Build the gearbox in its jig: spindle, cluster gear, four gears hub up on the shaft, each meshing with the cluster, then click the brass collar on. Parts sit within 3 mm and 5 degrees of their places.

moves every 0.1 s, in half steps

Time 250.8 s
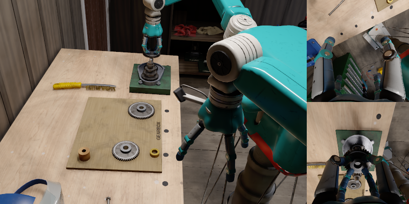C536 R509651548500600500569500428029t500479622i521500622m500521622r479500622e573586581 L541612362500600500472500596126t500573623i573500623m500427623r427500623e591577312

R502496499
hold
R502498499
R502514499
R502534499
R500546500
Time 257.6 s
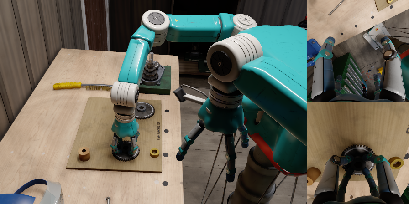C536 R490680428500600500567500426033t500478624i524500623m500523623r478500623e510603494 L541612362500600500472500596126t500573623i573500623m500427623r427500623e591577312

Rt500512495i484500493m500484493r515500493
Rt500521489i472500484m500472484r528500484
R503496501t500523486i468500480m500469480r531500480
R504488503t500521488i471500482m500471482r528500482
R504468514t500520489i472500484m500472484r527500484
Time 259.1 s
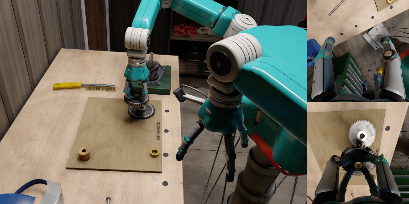C536 R497655472499600500567500426029t500480622i522500622m500522622r480500622e520584539 L541612362500600500472500596126t500573623i573500623m500427623r427500623e591577312

R519472602
R518472604
R517472602
R519472602500502500500
R520472603
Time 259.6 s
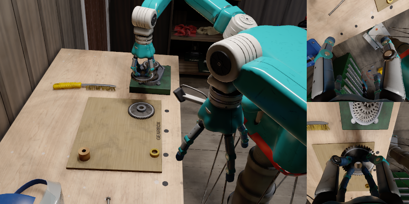C536 R502649501499600500567500426029t500480622i522500622m500522622r480500622e539583563 L541612362500600500472500596126t500573623i573500623m500427623r427500623e591577312

R520474603
R518480604
R518486604
R517490602
R519494602
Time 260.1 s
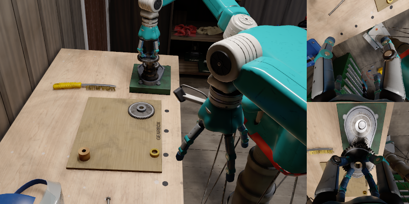C536 R506645530499600499567500426029t500480622i522500622m500522622r480500622e562585577 L541612362500600500472500596126t500573623i573500623m500427623r427500623e591577312

R519498597
R514500577
R510504555
R504504527
R502504508
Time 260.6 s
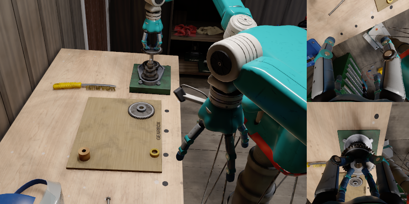C536 R509647548499600500567500426029t500480622i522500622m500522622r480500622e574586581 L541612362500600500472500596126t500573623i573500623m500427623r427500623e591577312

R500502500502502499500
hold
R502496499500500500500
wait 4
R502496499
hold
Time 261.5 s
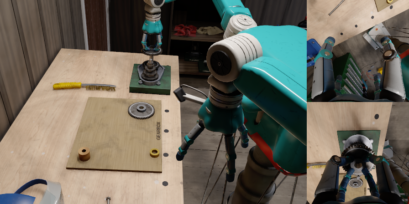C536 R509648548500600500566500425029t500480622i522500622m500522622r480500622e574586581 L541612362500600500472500596126t500573623i573500623m500427623r427500623e591577312

hold
hold
R501498497
R501502497500502500500
R502506499
R503506501
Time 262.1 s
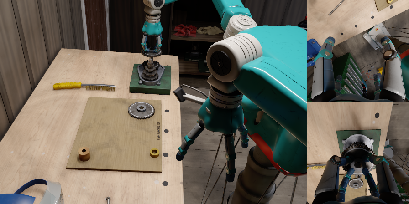C536 R509650548500600500566500425029t500480622i522500622m500522622r480500622e573586580 L541612362500600500472500596126t500573623i573500623m500427623r427500623e591577312

R503506501
R502506499
hold
hold
hold
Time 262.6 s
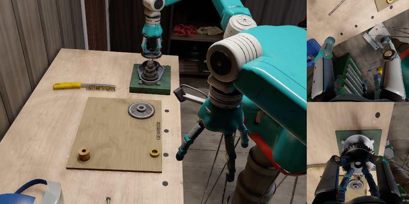C536 R509652548500600500566500425029t500480622i522500622m500522622r480500622e573586580 L541612362500600500472500596126t500573623i573500623m500427623r427500623e591577312

R502518499
R502540499
R502542499
R502532499
R502514499
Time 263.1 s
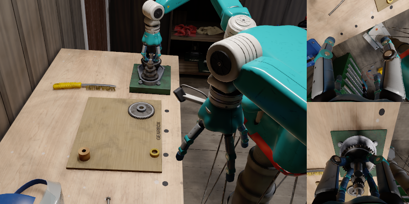C536 R509661548500600500566500425029t500480622i522500622m500521622r480500622e571586580 L541612362500600500472500596126t500573623i573500623m500427623r427500623e591577312

R502500499
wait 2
R502498499t500510495i484500493m500484493r515500493
Rt500501500i499500500m500499500r501500500
R502496499t500499500i501500500m500501500r499500500
R500490500t500498500i502500500m500503500r498500500
R500468500t500497500i503500500m500503500r497500500
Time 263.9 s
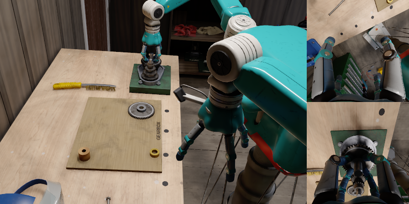C536 R509660548500600500566500425034t500477623i524500623m500524623r477500623e571586580 L541612362500600500472500596126t500573623i573500623m500427623r427500623e591577312

R502440499m500503500e512502503
R501418493t500497500r497500500e511504504
R499410483i502500500m500502500r497500500
R494432454t500498500
R490458423m500501500
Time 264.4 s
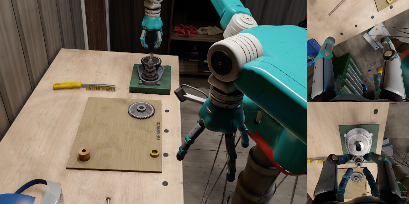C536 R508641540499600500566501425040t500473623i527500623m500527623r474500623e571586580 L541612362500600500472500596126t500573623i573500623m500427623r427500623e591577312

R488480404t500499500i501500500r499500500
R486496396500498500500
R488514395
R489530397
R488546404
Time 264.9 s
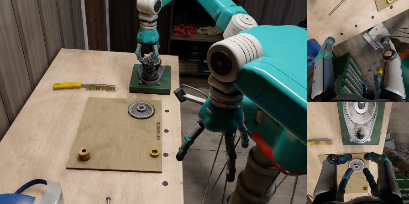C536 R505644512500600501566501425041t500473623i528500623m500527623r473500623e550583571 L541612362500600500472500596126t500573623i573500623m500427623r427500623e591577312

R489558410498498501500e422504446
R490562414e427504444
R489560417
R490564418
R492566426500498500500
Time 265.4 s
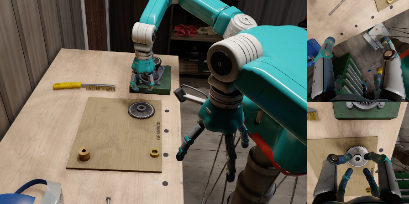C536 R501662488500600500567500426041t500473623i528500623m500527623r473500623e529586554 L541612362500600500472500596126t500573623i573500623m500427623r427500623e591577312

R496558449
R498546472
R500530491
R502514499
R503504501
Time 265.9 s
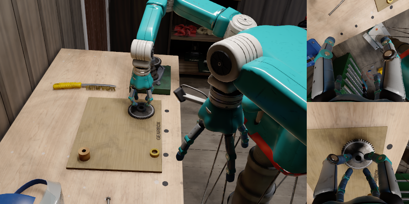C536 R501672483500600500568500426041t500473623i528500623m500527623r473500623e522592547 L541612362500600500472500596126t500573623i573500623m500427623r427500623e591577312

R503502501
hold
hold
hold
R500510500
R501524502
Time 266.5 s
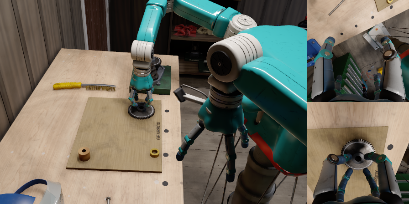C536 R501674483500600500568500426041t500473623i528500623m500527623r473500623e522593547 L541612362500600500472500596126t500573623i573500623m500427623r427500623e591577312

R503528501
R503524501
R503516501
R502506499
R502500499
